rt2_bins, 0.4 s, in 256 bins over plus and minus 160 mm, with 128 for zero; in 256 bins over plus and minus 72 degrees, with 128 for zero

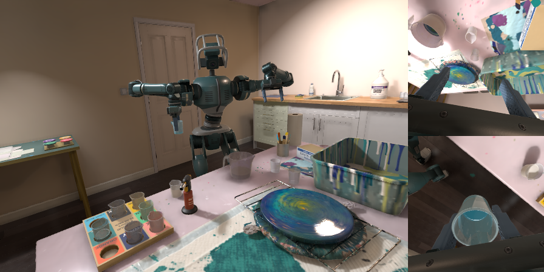R 369 -330 287, 0 0 -100, 94 -33 0, 55. L 408 246 389, 49 -13 -86, 26 97 0, 87. Base. Camera 1501 -488 539, -93 25 -26, 28 96 -7

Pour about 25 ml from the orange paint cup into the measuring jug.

0 128 128 128 128 128 128 143 128 128 128 128 128 128 54 128 128 115
